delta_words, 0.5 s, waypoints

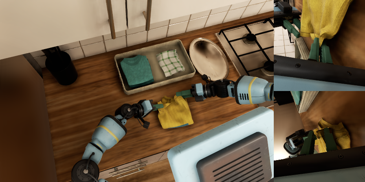R 221 987 436, -91 42 1, 42 91 4, 24. L 122 1000 378, 83 46 31, -44 89 -12, 4. Base. Camera 1944, 0 91 42, 100 -1 0

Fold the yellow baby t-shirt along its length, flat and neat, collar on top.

R left 5 away 20 ccw 8 L right 0 tipaway 0 close 2 B500500500
